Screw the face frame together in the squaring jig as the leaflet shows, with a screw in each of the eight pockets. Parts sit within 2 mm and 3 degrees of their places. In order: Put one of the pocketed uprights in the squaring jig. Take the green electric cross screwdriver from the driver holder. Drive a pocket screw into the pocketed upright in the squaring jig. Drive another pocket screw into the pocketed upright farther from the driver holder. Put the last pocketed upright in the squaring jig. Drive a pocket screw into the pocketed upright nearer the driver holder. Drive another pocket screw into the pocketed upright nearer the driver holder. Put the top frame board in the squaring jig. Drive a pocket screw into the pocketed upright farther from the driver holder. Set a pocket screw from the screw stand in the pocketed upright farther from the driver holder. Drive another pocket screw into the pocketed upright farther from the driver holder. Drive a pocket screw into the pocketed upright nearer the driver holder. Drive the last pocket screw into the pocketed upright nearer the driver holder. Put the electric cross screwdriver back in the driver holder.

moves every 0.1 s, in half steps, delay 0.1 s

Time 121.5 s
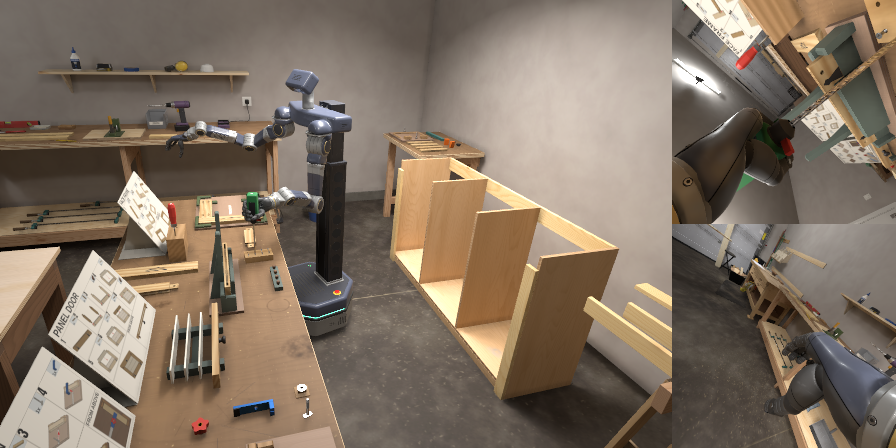C525 R257674859463593503411463526076t515501625i521592625m504592626r487593622l473591608e368662882 L414676632496499400600493496000t516464619i520450623m505457620r488452619l471438609e472704744

L503470501
L504458500
L503458501
L503460501
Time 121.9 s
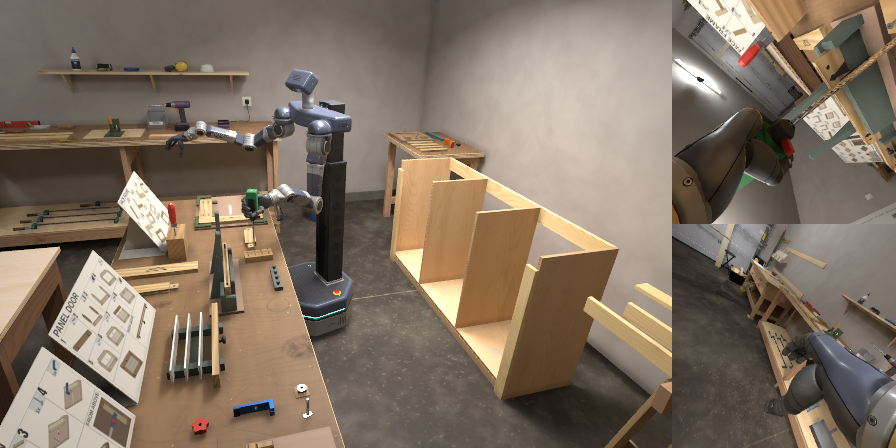C525 R257674859463593503411463526076t515501625i521592625m504592626r487593622l473591608e368662882 L413671631495499400600493495000t516464619i520450623m505457620r488452619l471438609e471704742

L504466500
L504476500
L503484501
L503490501
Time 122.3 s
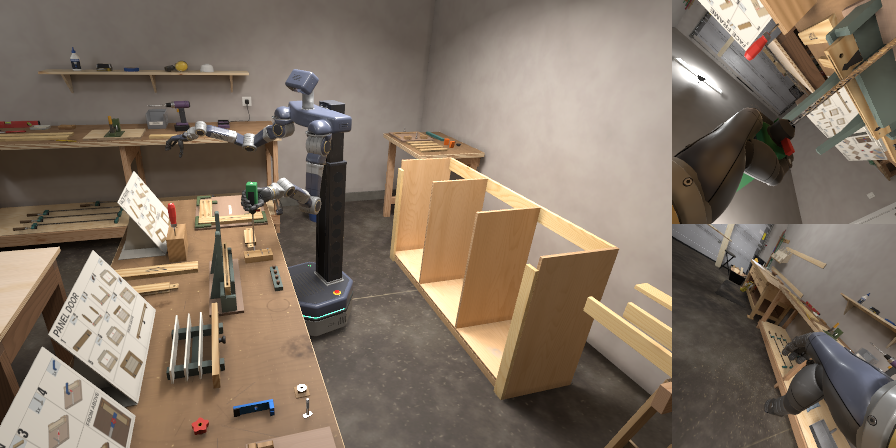C525 R257674859463593503411463526076t515501625i521592625m504592626r487593622l473591608e368662882 L413665631496498400600494496000t516464619i520450623m505457620r488452619l471438609e469703739

hold
hold
L503500501
hold
hold
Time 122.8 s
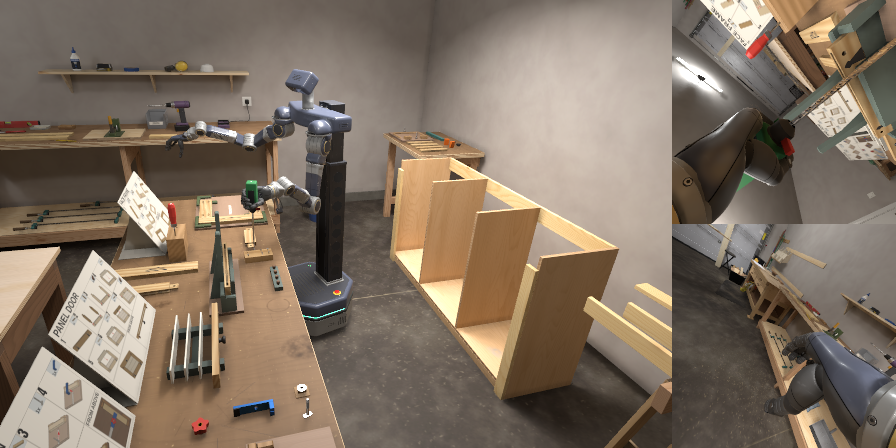C525 R257674859463593503411463526076t515501625i521592625m504592626r487593622l473591608e368662882 L413664631496498400600494496000t516464619i520450623m505457620r488452619l471438609e469703738

hold
L501500502
hold
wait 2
L493498511499502498500
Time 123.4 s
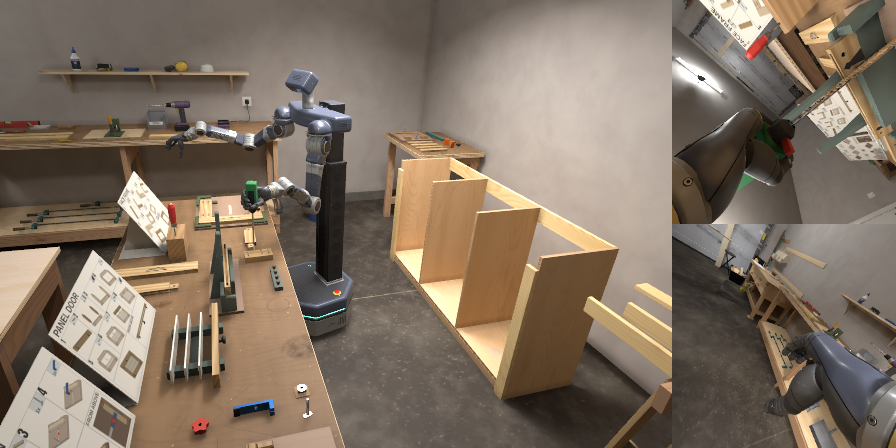C525 R257674859463593503411463526076t515501625i521592625m504592626r487593622l473591608e368662882 L413664632496498400600494496000t516464619i520450623m505457620r488452619l471438609e469703738

L483498525498504497500
L463498547493508493500
L449498565491512489500
L440500578489514486500
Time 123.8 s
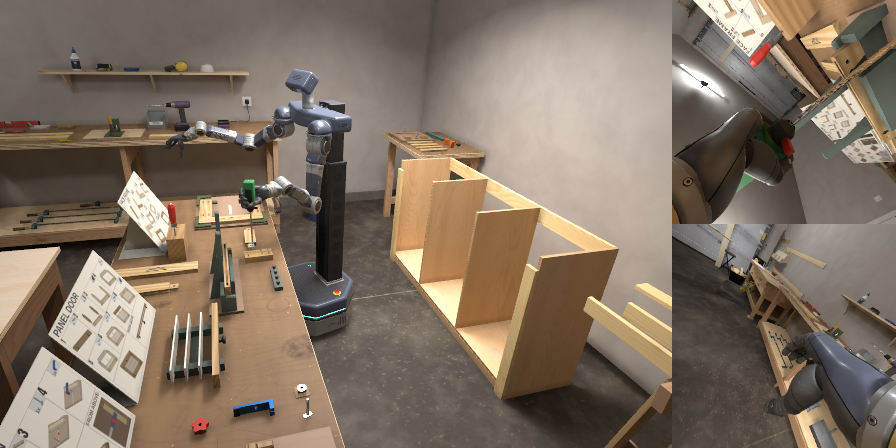C525 R257674859463593503411463526076t515501625i521592625m504592626r487593622l473591608e368662882 L408664637492495400599490493000t516464619i520450623m505457620r488452619l471438609e469703741

L437500580489514486500
L437502580489516486500
L440504581489516486500
L441506582487514487500
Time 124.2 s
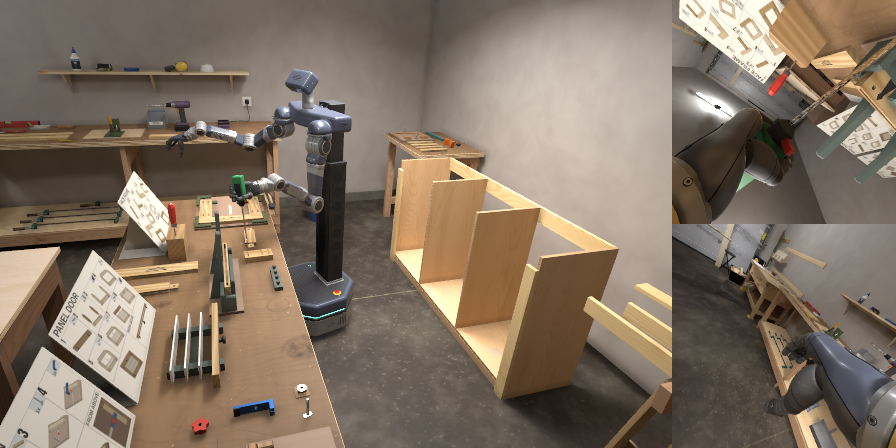C525 R257674859463593503411463526076t515501625i521592625m504592626r487593622l473591608e368662882 L394664655480488403596479483000t516464619i520450623m505457620r488452619l471438609e472704746

L439508583490514488500
L441506582490516488500
L442508581489516486500
L443512583489516486500
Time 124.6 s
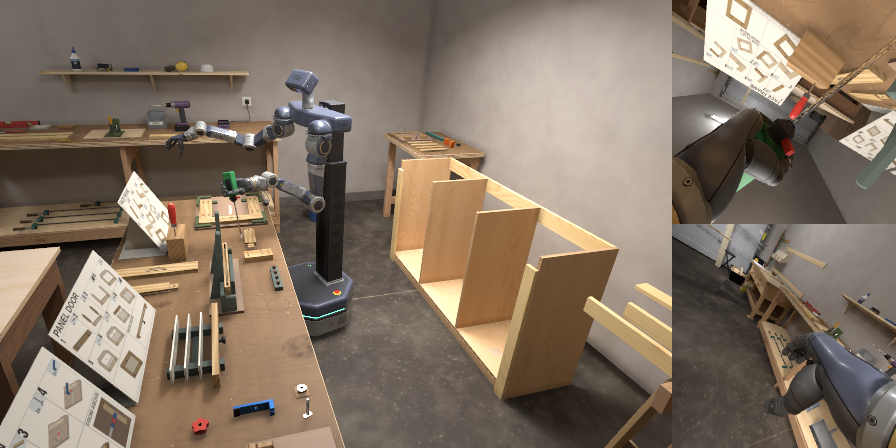C525 R257674859463593503411463526076t515501625i521592625m504592626r487593622l473591608e368662882 L379666673468481407591467475000t516464619i520450623m505457620r488452619l471438609e473705749

L443512586489516486500
L445512585489514486500
L446512583487514487500
L447514585489516486500
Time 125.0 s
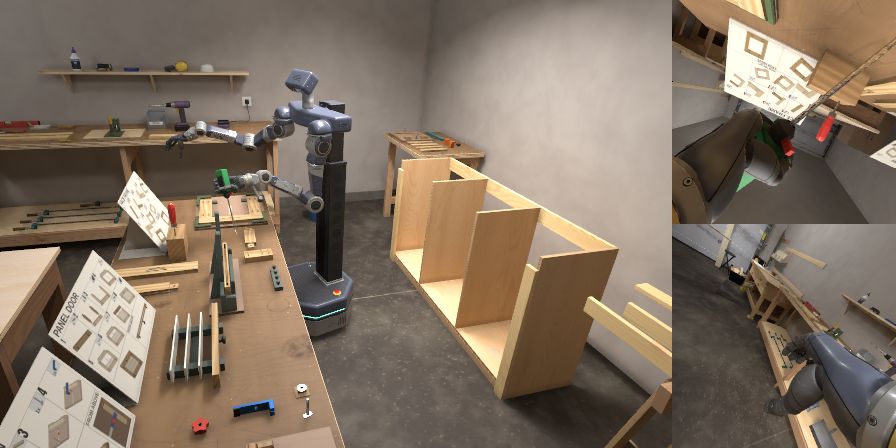C525 R257674859463593503411463526076t515501625i521592625m504592626r487593622l473591608e368662882 L365668692456477414584455469000t516464619i520450623m505457620r488452619l471438609e472705749

L447514585489516486500
L449518584489516486500
L450518586489516486500
L451518587489516486500e464494504
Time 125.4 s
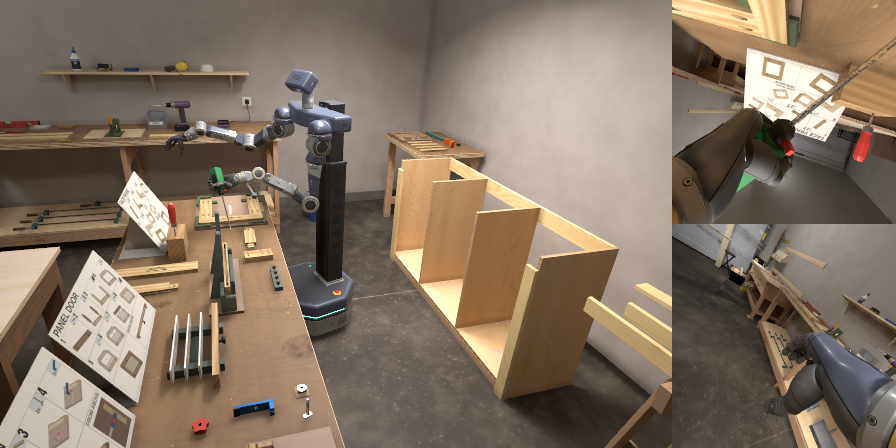C525 R257674859463593503411463526076t515501625i521592625m504592626r487593622l473591608e368662882 L353672711443474422574443465000t516464619i520450623m505457620r488452619l471438609e467704748

L453518586489516486500e462494503
L454522585488516484500
L454522585488514484500
L456522584489516486500
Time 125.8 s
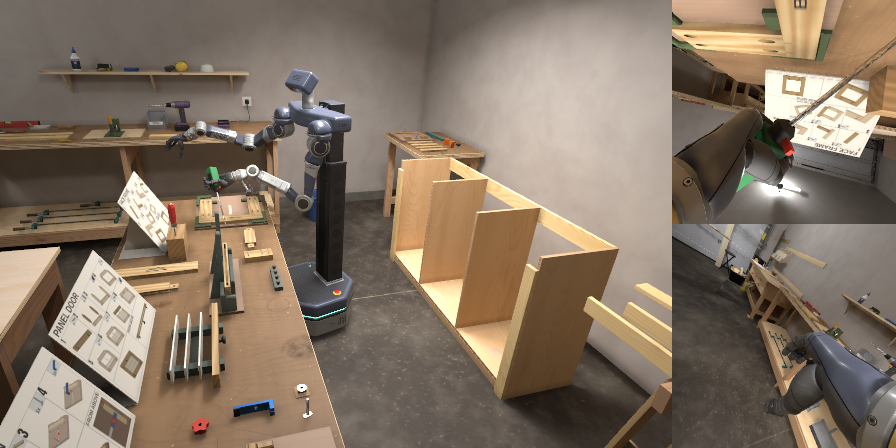C525 R257674859463593503411463526076t515501625i521592625m504592626r487593622l473591608e368662882 L341677730432473432563432464000t516464619i520450623m505457620r488452619l471438609e460703748

L459522585489516486500
L459524585489516486500
L461524584489516486500
L462524583488516484500
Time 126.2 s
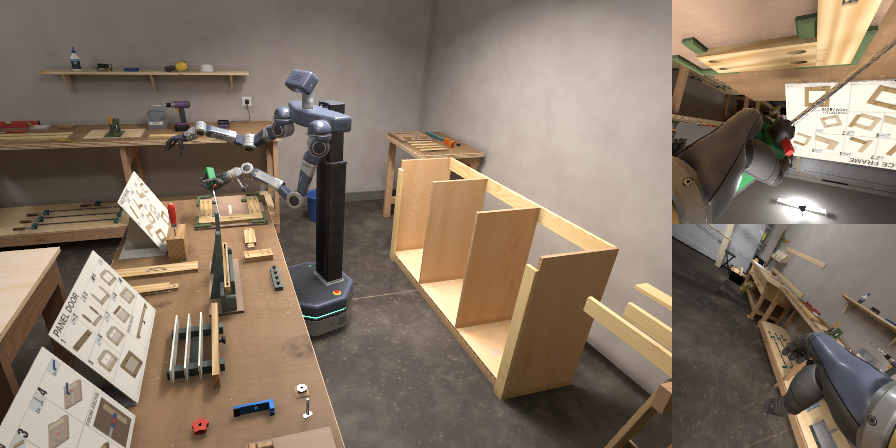C525 R257674859463593503411463526076t515501625i521592625m504592626r487593622l473591608e368662882 L330683750422475443551422464000t516464619i520450623m505457620r488452619l471438609e450700749

L464526582488516484500
L464526582489516486500
L466526581489516486500
L468526581488516484500
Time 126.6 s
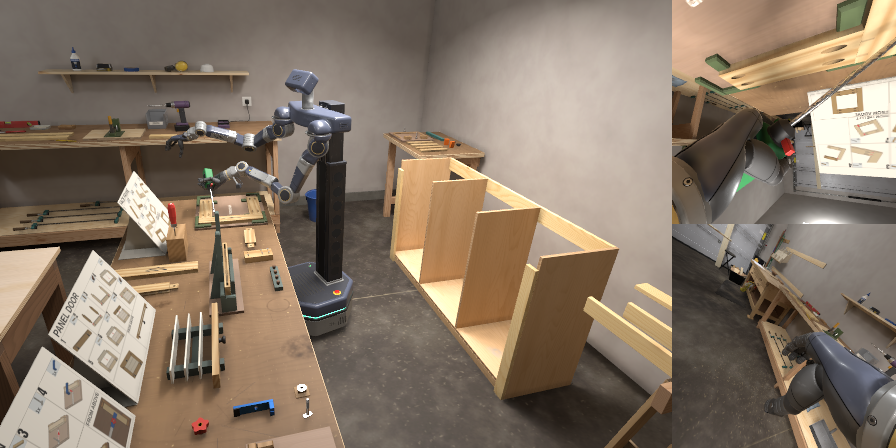C525 R257674859463593503411463526076t515501625i521592625m504592626r487593622l473591608e368662882 L321689769414479454538413468000t516464619i520450623m505457620r488452619l471438609e440695752

L471526577489516483500
L474526571490516485500
L477526562490514488500
L486526542494510490500
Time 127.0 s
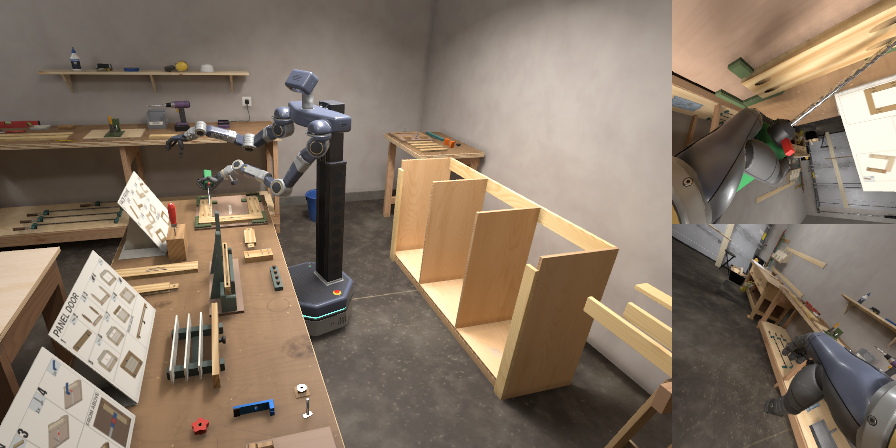C525 R257674859463593503411463526076t515501625i521592625m504592626r487593622l473591608e368662882 L313696786407485466525407473000t516464619i520449623m505457620r488452619l471438609e430688758

L494524520498506494500
L500516504
L504508500
hold
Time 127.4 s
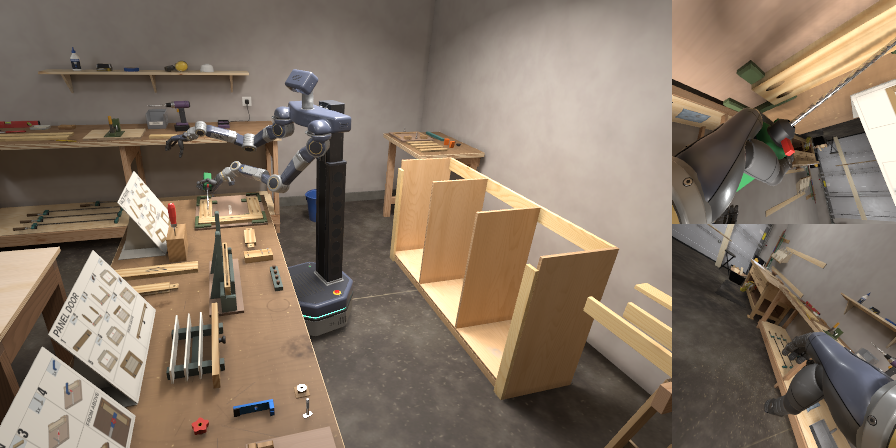C525 R257674859463593503411463526076t515501625i521592625m504592626r487593622l473591608e368662882 L310702792405488471520405475000t516464619i520449623m505457620r488452619l471438609e427685761

L503500498
L502498499499500498500
hold
hold
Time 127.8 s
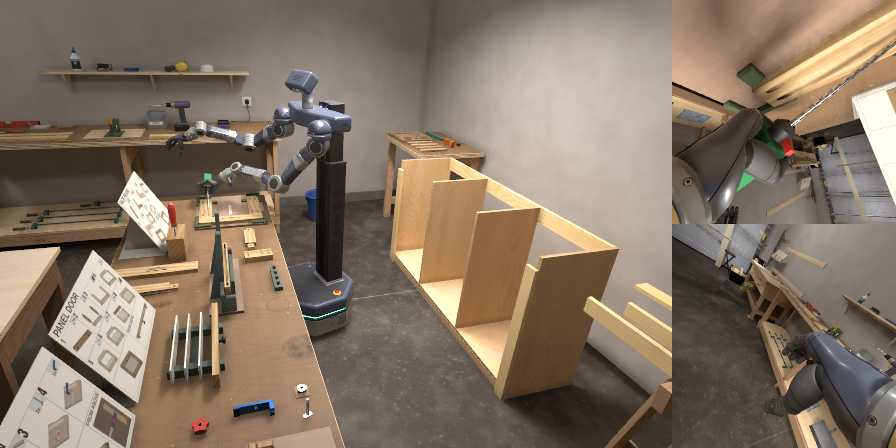C525 R257674859463593503411463526076t515501625i521592625m504592626r487593622l473591608e368662882 L311702792405488471519405475000t516464619i520449623m505457620r488452619l471438609e427685761

hold
hold
L503494498
hold
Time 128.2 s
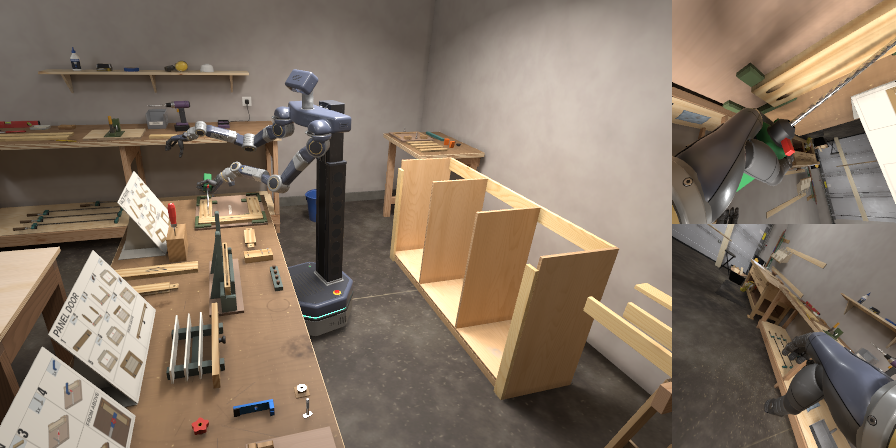C525 R257674859463593503411463526076t515501625i521592625m504592626r487593622l473591608e368662882 L311702792405488471519405476000t516464619i520449623m505457620r488452619l471438609e427685761

hold
L504496500
hold
hold
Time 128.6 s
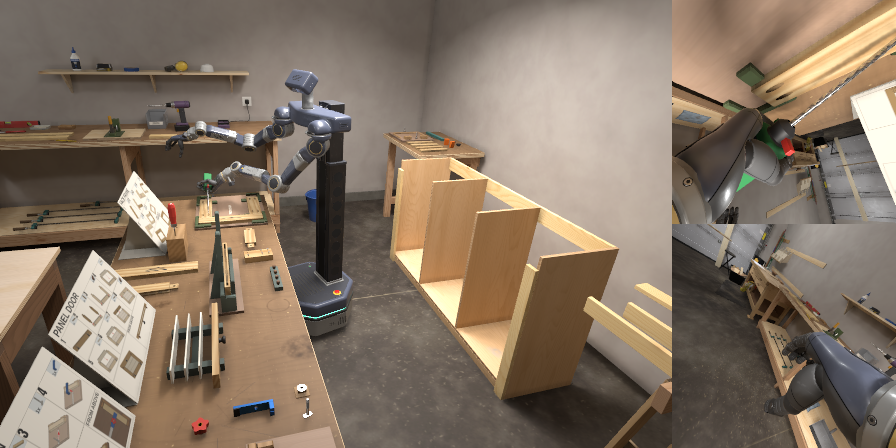C525 R257674859463593503411463526076t515501625i521592625m504592626r487593622l473591608e368662882 L311702792405488471519405476000t516464619i520449623m505457620r488452619l471438609e427685761

L503500498
L503502498500500500500
L505506497
L505510497497502499500
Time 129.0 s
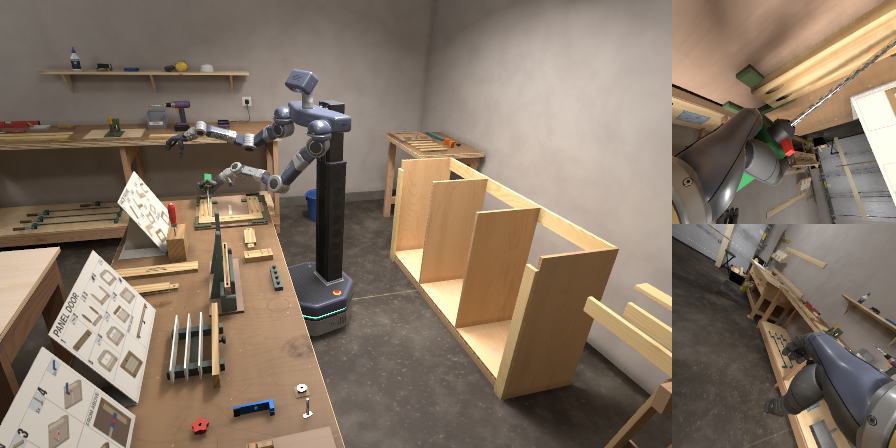C525 R257674859463593503411463526076t515501625i521592625m504592626r487593622l473591608e368662882 L311703792405488472519405476000t516464619i520449623m505457620r488452619l471438609e427685760

L504510495
L504508495
L505506492
L505506490
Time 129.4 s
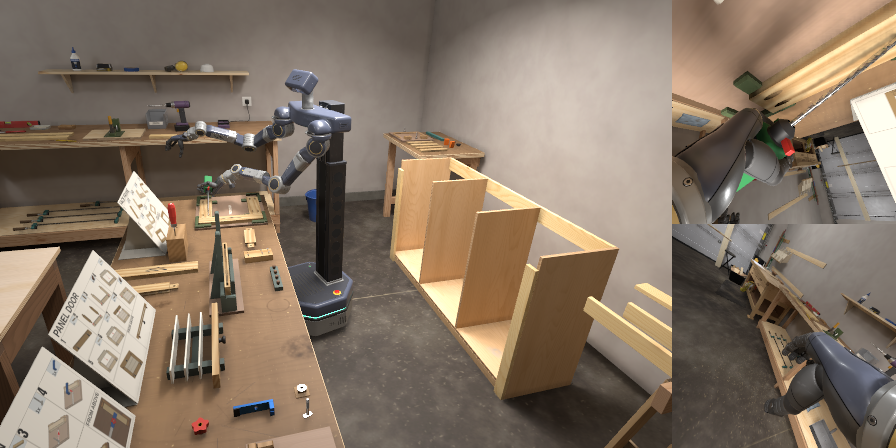C525 R257674859463593503411463526076t515501625i521592625m504592626r487593622l473591608e368662882 L311705791405488472519404477000t516464619i520449623m505457620r488452619l471438609e428686760

L506504487
L508504486
L508502483
L508502483
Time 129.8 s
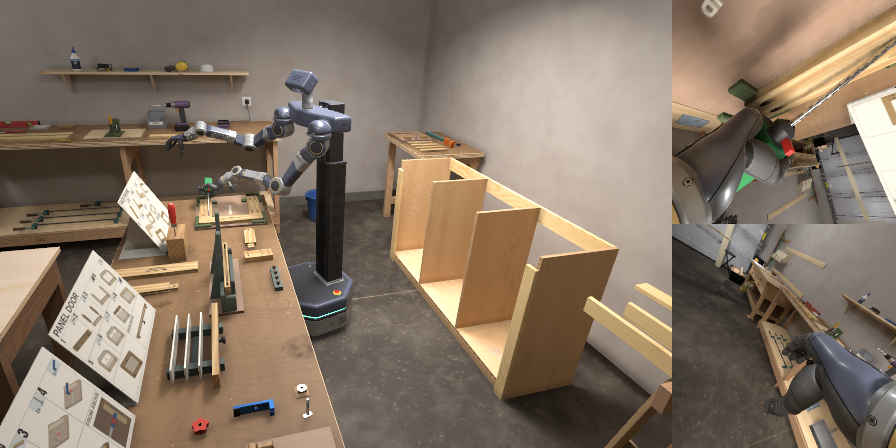C525 R257674859463593503411463526076t515501625i521592625m504592626r487593622l473591608e368662882 L312707788405488472519405477000t516464619i520449623m505457620r488452619l471438609e429687758

L508502483e509508499
L507502484
L505500485
L507502484
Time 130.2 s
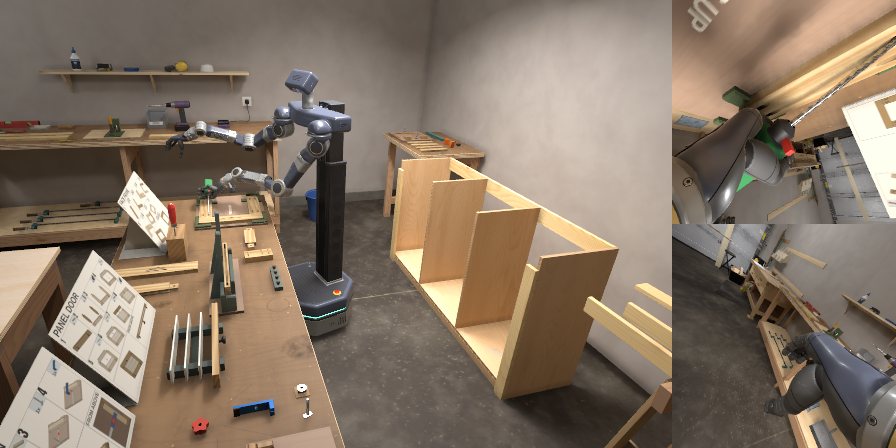C525 R257674859463593503411463526076t515501625i521592625m504592626r487593622l473591608e368662882 L313708785405488473519404477000t516464619i520450623m505457620r488452619l471438609e432689757

L508502486
L507504481
L507506477
L506508472
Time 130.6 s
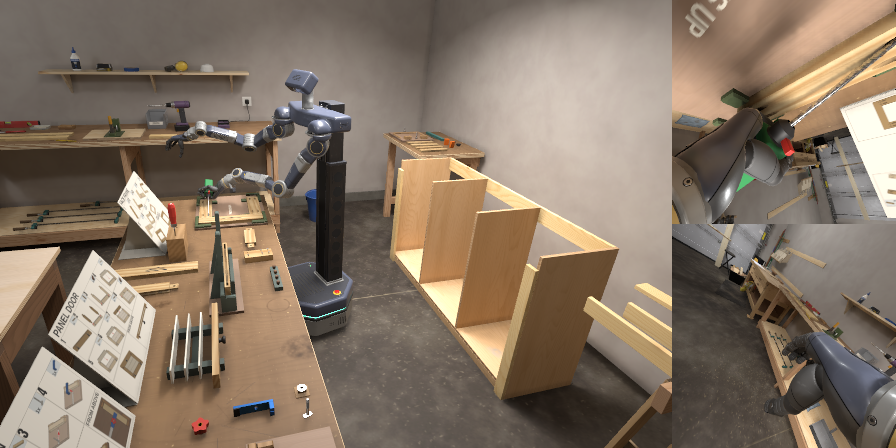C525 R257674860463593503411463526076t515501625i521592625m504592626r487593622l473591608e368662882 L314708784405487473520405477000t516464619i520450623m505457620r488452619l470438609e433690756

L507510470
L506512465t504475489l502502500
L508514464
L509516461
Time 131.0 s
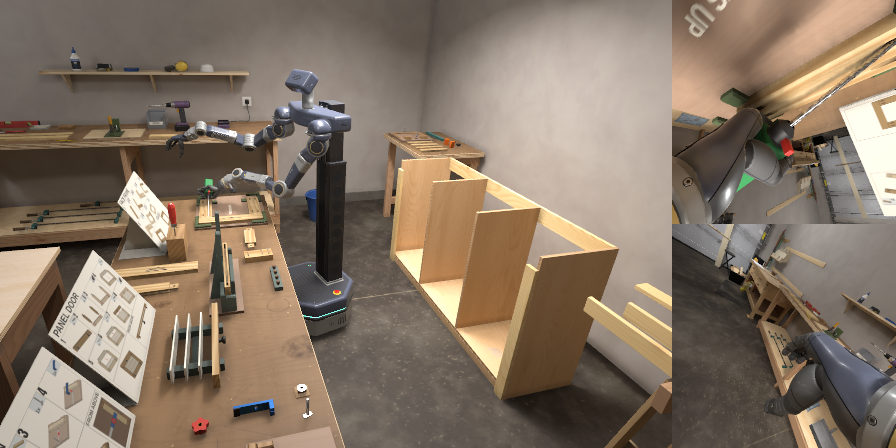C525 R257674860463593503411463526076t515501625i521592625m504592626r487593622l473591608e368662882 L314707783405487472520405476000t516464619i519450623m505457620r488452619l470438609e434691756

L507518462
L507520462
R504496495
L507520462
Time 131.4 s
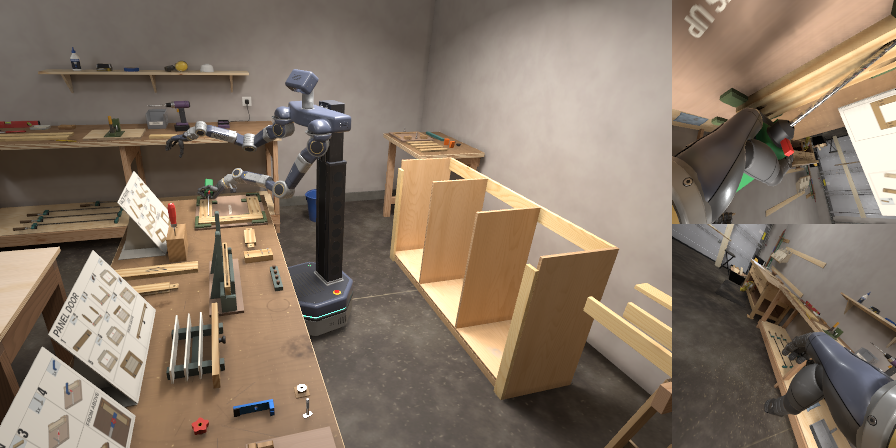C525 R257674860463593503411463526076t515501625i521592625m504592626r487593622l473591608e368662882 L314708783405486472521405476000t516464619i519450623m505457620r488452619l470439609e434691755

hold
L509520461
hold
hold
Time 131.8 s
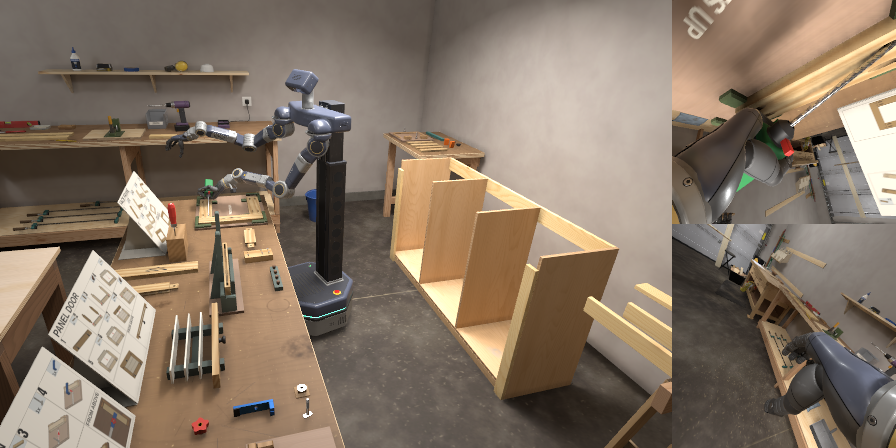C525 R257674860463593503411463526076t515501625i521592625m504592626r487593622l473591608e368662882 L314708783405486472521405476000t516464619i519450623m505457620r488452619l470439609e434691755

L508520460
hold
hold
hold
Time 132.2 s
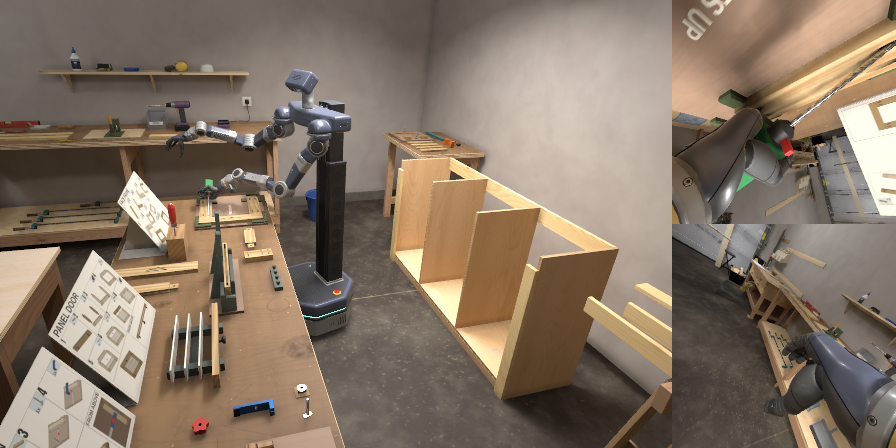C525 R257674860463593503411463526076t515501625i521592625m504592626r487593622l473591608e368662882 L314708782405486472521405476000t516464619i519450623m505457620r488452619l470439609e434691755

L508520460
hold
L509522461
hold
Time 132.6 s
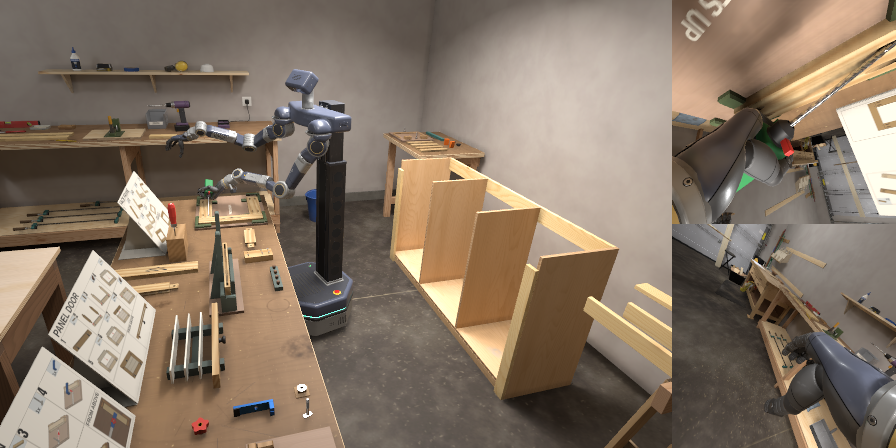C525 R257674860463593503411463526076t515501625i521592625m504592626r487593622l473591608e368662882 L314708782405486471521405476000t516464619i519450623m505457620r488452619l470439609e434691755

L508522460
hold
hold
hold
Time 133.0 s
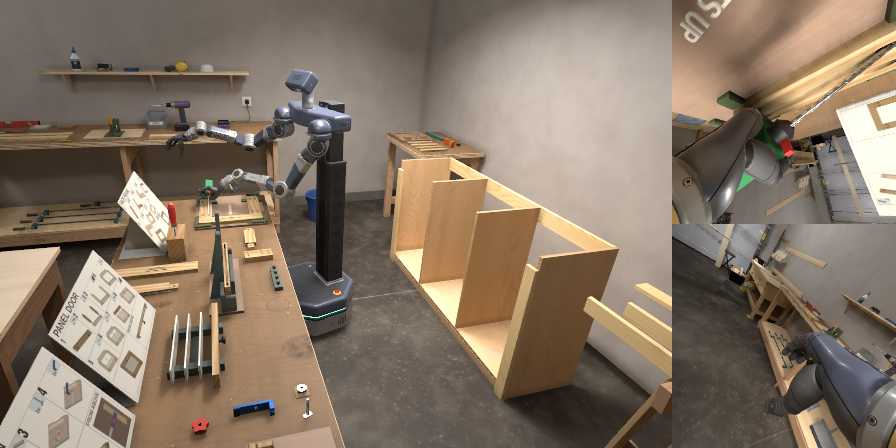C525 R257674860463593503411463526076t515501625i521592625m504592626r487593622l473591608e368662882 L314708782405486471521405476000t516464619i519450623m505457620r488452619l470439609e435691755

L508522460
hold
hold
L508522460
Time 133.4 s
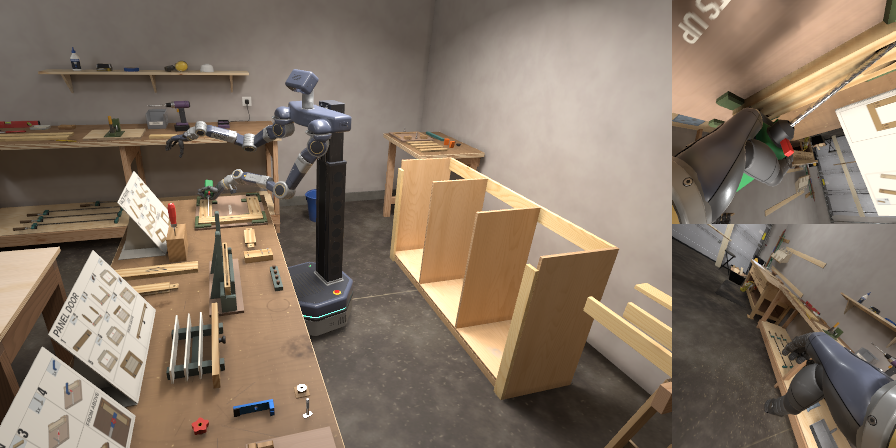C525 R257674860463593503411463526076t515501625i521592625m504592626r487593622l473591608e368662882 L314708781405486471521405476000t516464619i519450623m505457620r488452619l470439609e435691755

hold
hold
L509522461
L509524461
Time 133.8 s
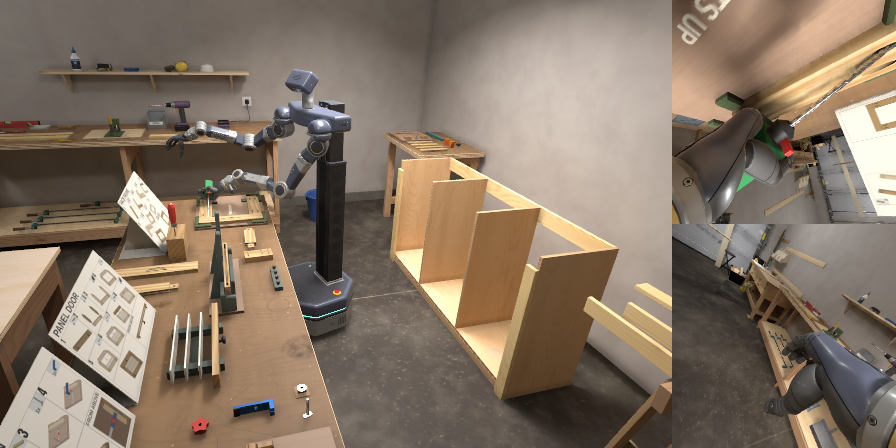C525 R257674860463593503411463526076t515501625i521592625m504592626r487593622l473591608e368662882 L315708781405486471521405477000t516464619i519450623m505457620r488452619l470439609e435692754

L508524460
hold
hold
L508522460
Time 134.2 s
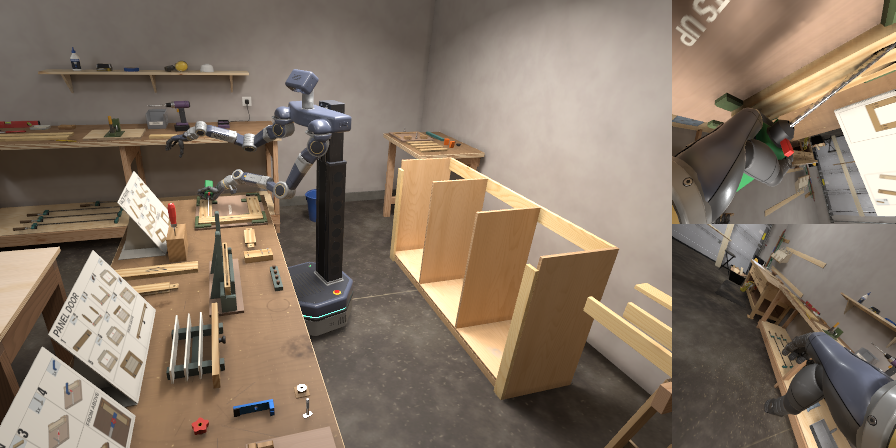C525 R257674860463593503411463526076t515501625i521592625m504592626r487593622l473591608e368662882 L315708781405486471521405477000t516464619i519450623m505457620r488452619l470439609e435692754

hold
L509524461
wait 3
L506522468
L504520476
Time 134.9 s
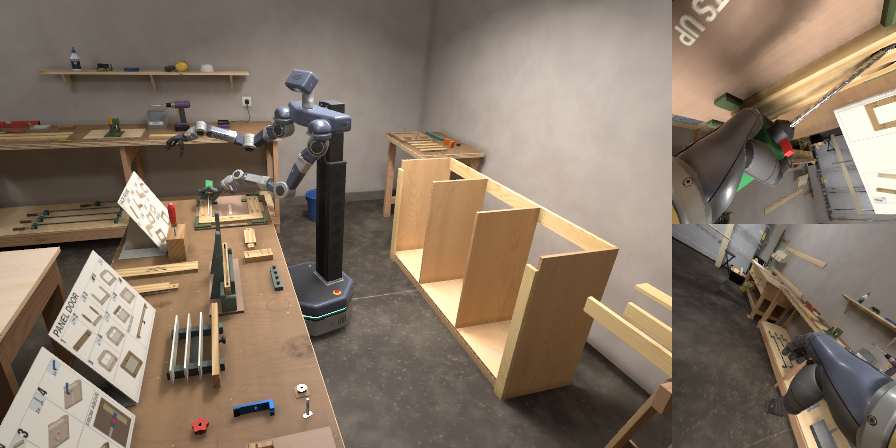C525 R257674860463593503411463526076t515501625i521592625m504592626r487593622l473591608e368662882 L315708780406485471522405477000t516465619i519450622m505457620r488452619l470439609e435692754

L501512490
L497504507
L496494524
L495482541
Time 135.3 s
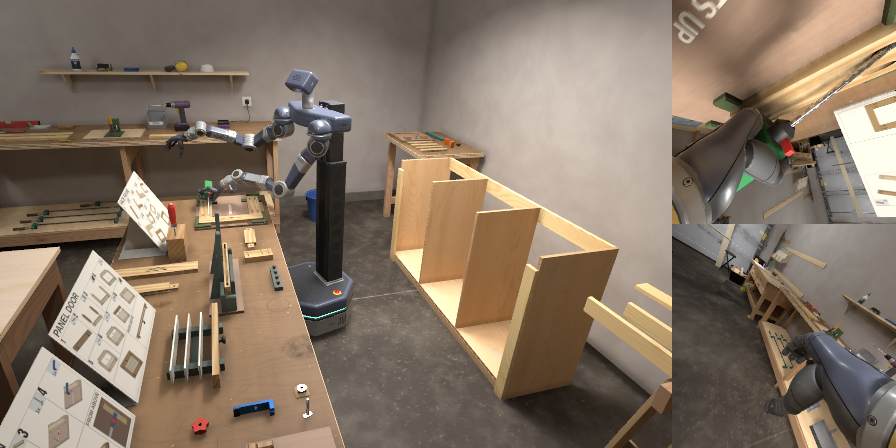C525 R257674858463593503411463525076t515501625i521592625m504592626r487593622l473591608e368662882 L314709781406486470521405478000t517464619i520450623m505457620r488452619l471439609e433690755

L491466550
L493456545
L498456520504498502500
L506460491508494505500
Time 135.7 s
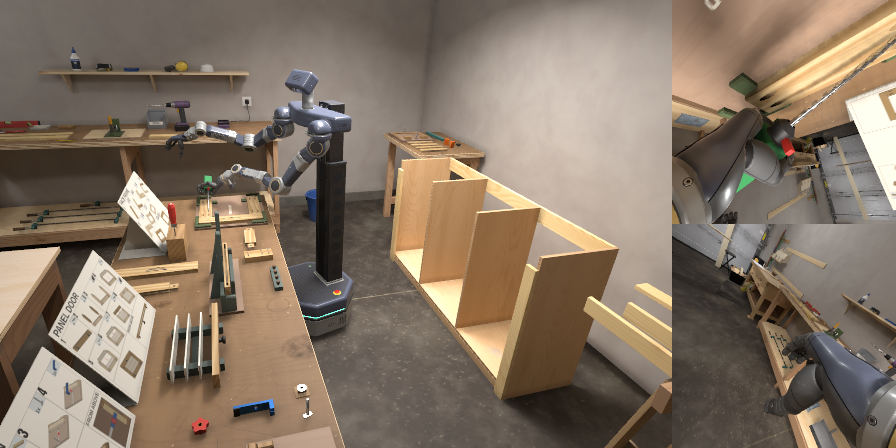C525 R257674859463593503411463526076t515501625i521592625m504592626r487593622l473591608e368662882 L312703790405487472519405477000t517464619i520450623m505457620r488452619l471439609e429686760

L518464458510490508500
L527466431513488513500t501475490l501502500
L532466419514486515500
L533466418514484515500
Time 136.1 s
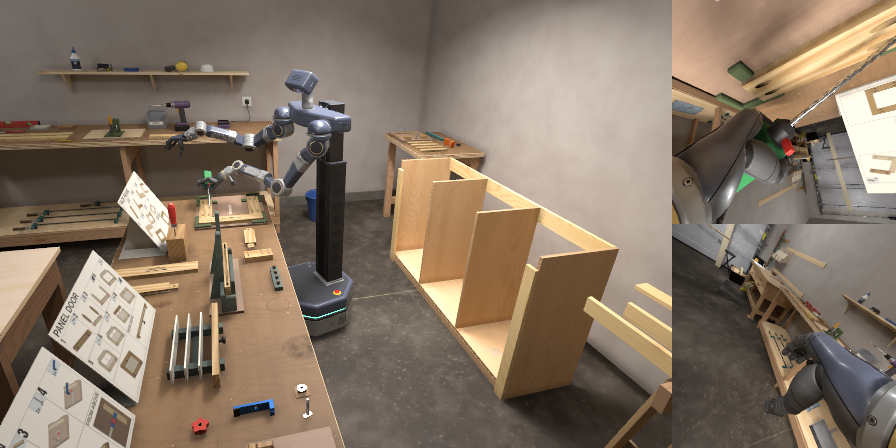C525 R257674859463593503411463526076t515501625i521592625m504592626r487593622l473591608e368662882 L315695783408483465527408472000t517464619i520450623m505457620r488452619l471439609e432690756

L535468417514484515500
L538468414514482515500
L539468412514482515500
L539468412515484516500
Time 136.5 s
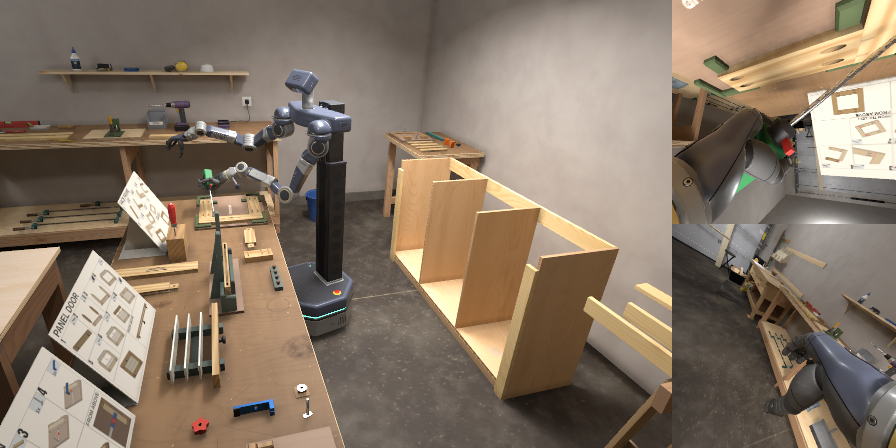C525 R257674859463593503411463526076t515501625i521592625m504592626r487593622l473591608e368662882 L322688764415478452541415467000t517464619i520450623m505457620r488452619l471440609e442696750

L542470412515484516500
L543470411514484515500
L545472410514484515500
L548472411514482515500
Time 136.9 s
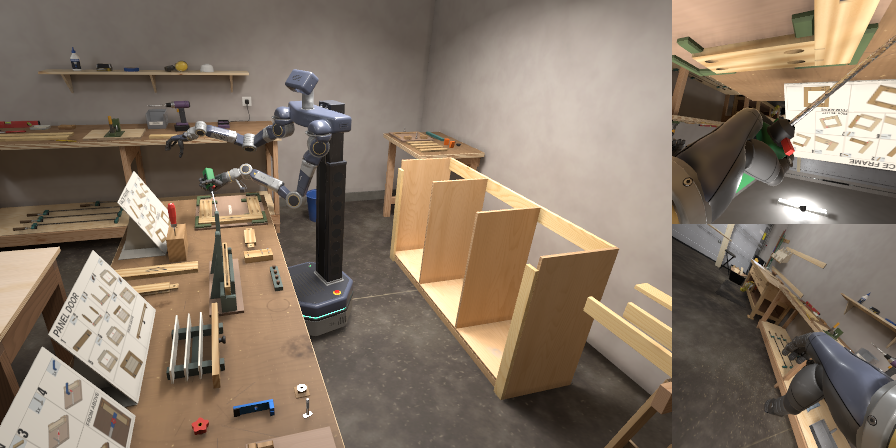C525 R257674859463593503411463526076t515501625i521592625m504592626r487593622l473591608e368662882 L331682744424474440554424464000t517464619i520450623m505457620r488452619l471440609e452700747

L550474410514482515500
L550474410514484515500
L551476409514484515500
L551476409514484515500
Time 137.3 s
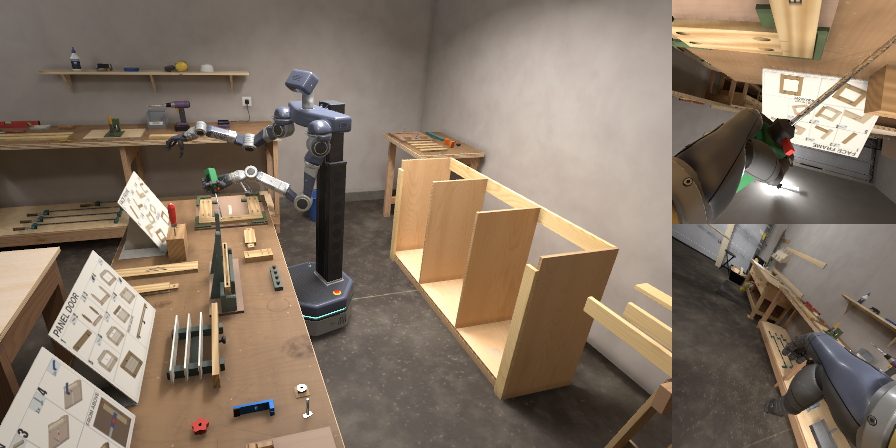C525 R257674859463593503411463526076t515501625i521592625m504592626r487593622l473591608e368662882 L342677724435473429567435464000t517464619i520450623m505457620r488452619l471440609e461703747

L552476410514484515500
L554478409514484515500
L557480410514484515500
L557482410514484515500
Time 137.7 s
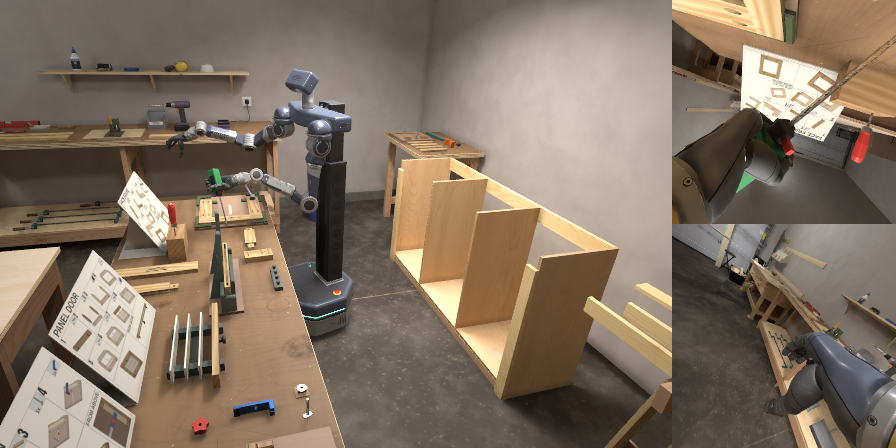C525 R257674859463593503411463526076t515501625i521592625m504592626r487593622l473591608e368662882 L354672703447474419578447467000t517464619i520450623m505457620r488452619l471440609e467704747

L558482409516484514500
L560482411516484514500
L561484412514484515500t500475490l501503499
L561486412514484515500
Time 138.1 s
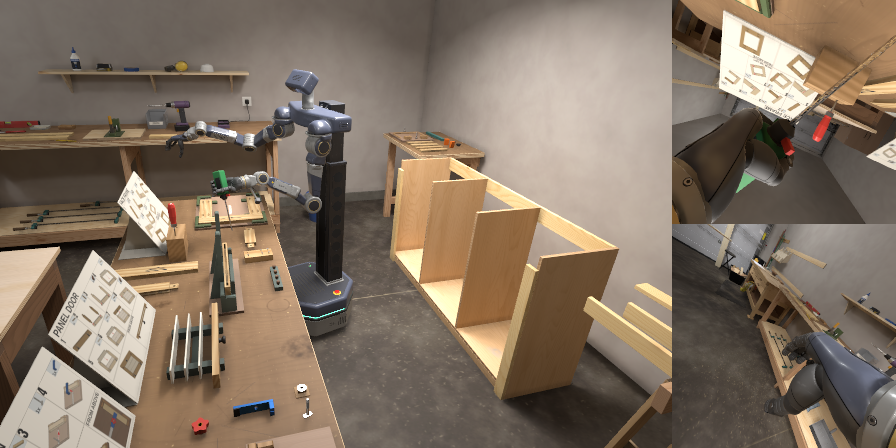C525 R257674859463593503411463526076t515501625i521592625m504592626r487593622l473591608e368662882 L367669683460478411587459471000t517464619i520450623m505457620r488452619l471440609e470705747

L563488413514484515500
L563490413514484515500
L565490412514484515500
L566492414514484515500l501500500
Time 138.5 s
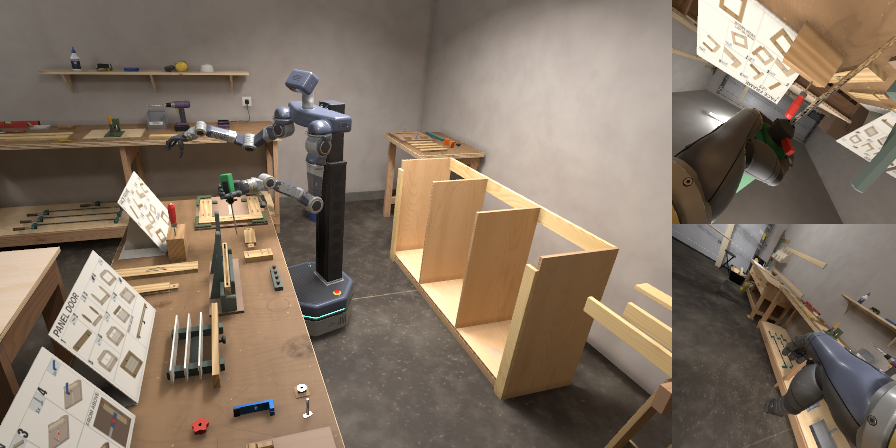C525 R257674859463593503411463526076t515501625i521592625m504592626r487593622l473591608e368662882 L381667664473484405594472479000t517464619i520450623m505457620r488452619l471441609e471704746

L567494415514484515500
L567494415514484515500
L565498419514484515500e484494479
L560502427513486513500
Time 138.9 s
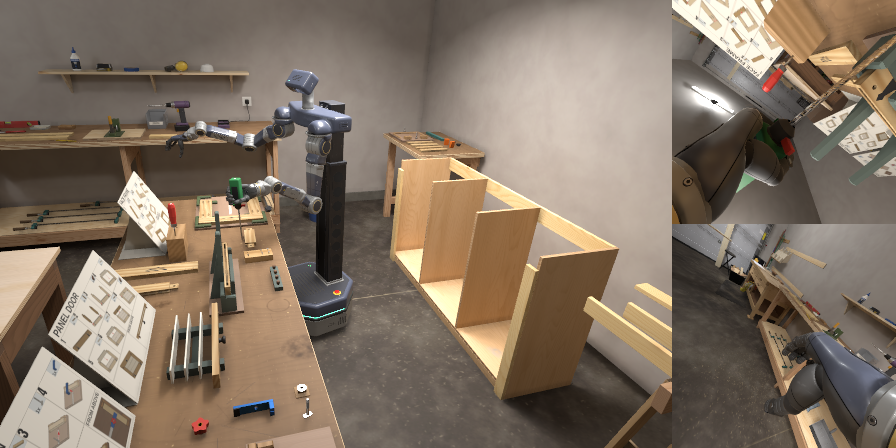C525 R257674859463593503411463526076t515501625i521592625m504592626r487593622l473591608e368662882 L395666645487491401598485488000t517464619i520450623m505457620r488452619l471441609e469704742

L545512448510490508500
L529520467506494506500
L515526486
L508528497
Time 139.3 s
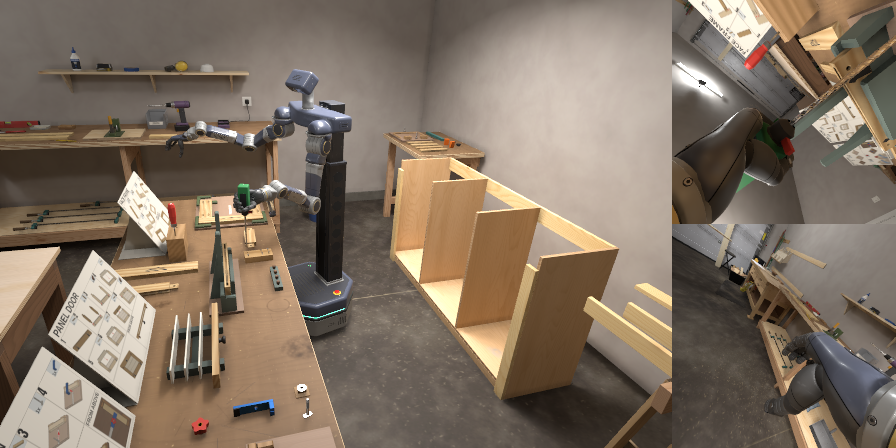C525 R257674859463593503411463526076t515501625i521592625m504592626r487593622l473591608e368662882 L405669633495497400600493495000t517464619i520450623m505457620r488452619l471441609e468703739

L501520502
L501512502502500499500
L503504501
hold
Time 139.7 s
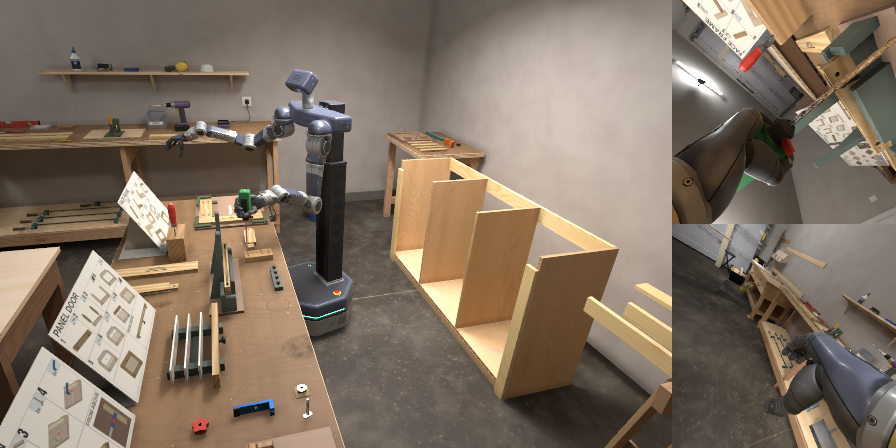C525 R257674859463593503411463526076t515501625i521592625m504592626r487593622l473591608e368662882 L405673632495497400600493495000t517464619i520450623m505457620r488452619l471441609e470703741

hold
L508502497
L513504494500498500500
L510504494
